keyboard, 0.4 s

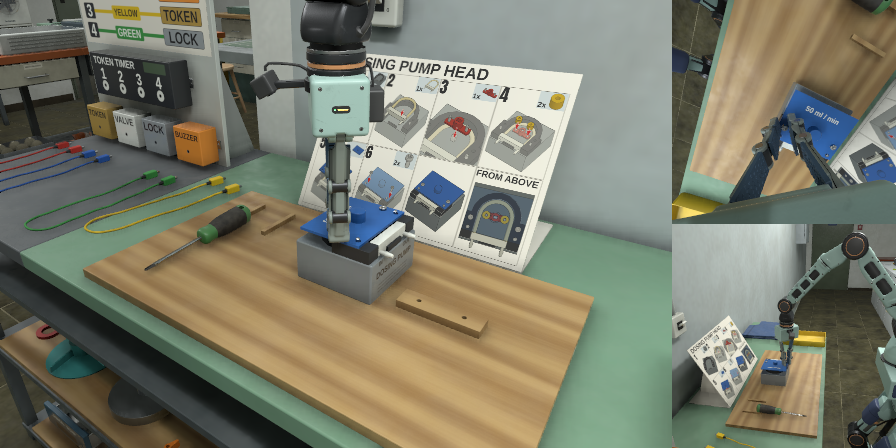R 2 273 542, 1 100 0, -9 0 100, 15. Base. Camera 1191, 0 45 89, 100 0 0

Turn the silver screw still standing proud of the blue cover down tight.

> w1 e11 x15
